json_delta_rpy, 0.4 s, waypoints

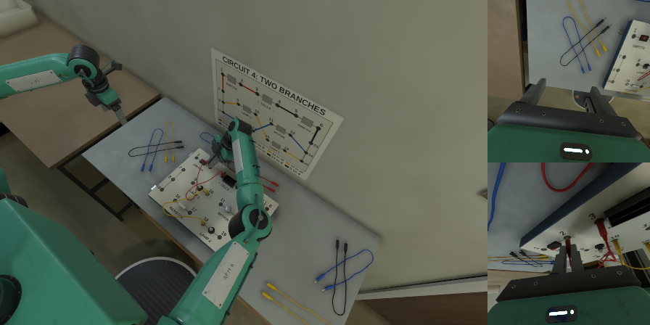R 619 110 63, -52 31 -80, -50 -87 -1, 10. L 471 423 257, 0 0 -100, 0 -100 0, 90. Base. Camera 262 -276 898, 45 28 -84, 61 -79 6

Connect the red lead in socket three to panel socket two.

{"right": {"position": {"x": -1.2, "y": 0.7, "z": -14.3}, "rotation": {"roll": -0.1, "pitch": 0.0, "yaw": 0.0}, "grip": 0.00}, "left": {"position": {"x": 0.1, "y": 0.0, "z": 0.0}}, "base": {"forward": 0.2, "left": 0.0, "turn_left": 0.0}}
